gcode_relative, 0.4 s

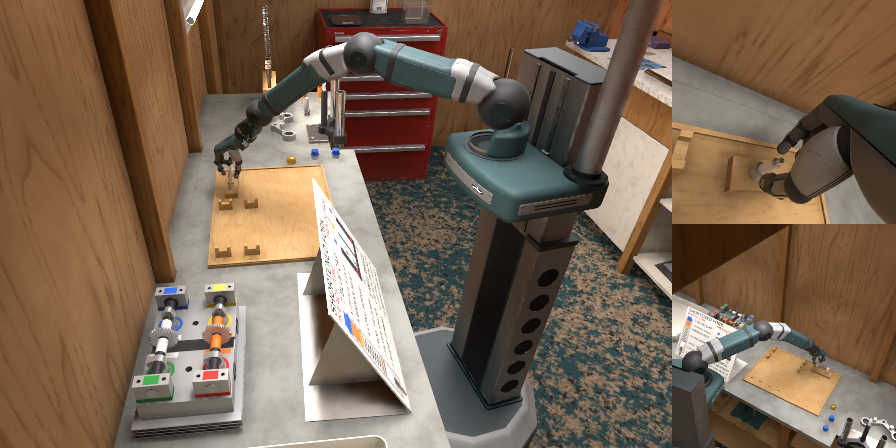R 650 -451 83, 0 0 -100, 78 -62 0, 16, tips 15 25 124, 15 69 125, 6 43 74. Base. Camera 736 914 846, -25 -78 -58, -96 29 2

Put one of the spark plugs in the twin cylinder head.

G91 G1 X0.1 Y0.5 Z-7.9 A0.0 B0.0 C0.0 S15.1
M100 (thumb) -0.1 2.6 0.0
M100 (index) -0.1 -2.1 -0.4
